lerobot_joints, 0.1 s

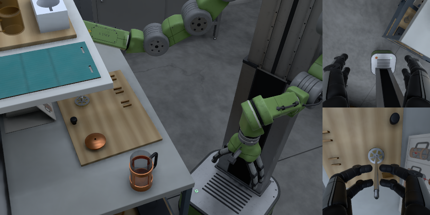R joints 44 33 13 62 128 137 113, 473 -572 956, 0 -1 -100, 88 -48 1, 13, tips 19 -15 130, 18 14 130, -18 15 130, -18 -15 131. L joints -8 -33 81 65 123 145 -141, 435 143 987, 1 -1 -100, -2 -100 1, 126, tips 18 74 147, 18 -74 147, -18 -74 147, -18 74 147. Torso joints 796. Base. Camera 1134 372 1901, -57 -44 -69, -65 76 4
{"right_j1.pos": 43.6, "right_j2.pos": 33.2, "right_j3.pos": 12.6, "right_j4.pos": 62.0, "right_j5.pos": 128.1, "right_j6.pos": 137.0, "right_j7.pos": 113.2, "right_grip.pos": 10, "right_thumb_x.pos": 18.6, "right_thumb_y.pos": -14.7, "right_thumb_z.pos": 130.1, "right_index_x.pos": 18.4, "right_index_y.pos": 14.2, "right_index_z.pos": 130.4, "right_middle_x.pos": -18.4, "right_middle_y.pos": 14.9, "right_middle_z.pos": 130.5, "right_ring_x.pos": -18.4, "right_ring_y.pos": -14.5, "right_ring_z.pos": 130.6, "left_j1.pos": -7.9, "left_j2.pos": -33.1, "left_j3.pos": 80.9, "left_j4.pos": 64.7, "left_j5.pos": 122.9, "left_j6.pos": 145.3, "left_j7.pos": -140.6, "left_grip.pos": 100, "left_thumb_x.pos": 18.4, "left_thumb_y.pos": 74.0, "left_thumb_z.pos": 146.6, "left_index_x.pos": 18.4, "left_index_y.pos": -74.1, "left_index_z.pos": 146.5, "left_middle_x.pos": -18.4, "left_middle_y.pos": -74.1, "left_middle_z.pos": 146.5, "left_ring_x.pos": -18.4, "left_ring_y.pos": 74.1, "left_ring_z.pos": 146.5, "t1.pos": 796.0, "forward.pos": 0.0, "left.pos": 0.0, "turn_left.pos": 0.0}

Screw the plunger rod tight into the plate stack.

{"right_j1.pos": 43.1, "right_j2.pos": 34.2, "right_j3.pos": 14.4, "right_j4.pos": 57.8, "right_j5.pos": 129.7, "right_j6.pos": 134.5, "right_j7.pos": 86.4, "right_grip.pos": 10, "right_thumb_x.pos": 18.6, "right_thumb_y.pos": -15.0, "right_thumb_z.pos": 130.1, "right_index_x.pos": 18.4, "right_index_y.pos": 13.6, "right_index_z.pos": 130.4, "right_middle_x.pos": -18.4, "right_middle_y.pos": 15.0, "right_middle_z.pos": 130.4, "right_ring_x.pos": -18.4, "right_ring_y.pos": -14.6, "right_ring_z.pos": 130.5, "left_j1.pos": -7.9, "left_j2.pos": -33.1, "left_j3.pos": 80.9, "left_j4.pos": 64.7, "left_j5.pos": 122.9, "left_j6.pos": 145.3, "left_j7.pos": -140.6, "left_grip.pos": 100, "left_thumb_x.pos": 18.4, "left_thumb_y.pos": 74.0, "left_thumb_z.pos": 146.6, "left_index_x.pos": 18.4, "left_index_y.pos": -74.1, "left_index_z.pos": 146.5, "left_middle_x.pos": -18.4, "left_middle_y.pos": -74.1, "left_middle_z.pos": 146.5, "left_ring_x.pos": -18.4, "left_ring_y.pos": 74.1, "left_ring_z.pos": 146.5, "t1.pos": 796.0, "forward.pos": -0.1, "left.pos": 0.0, "turn_left.pos": 0.0}
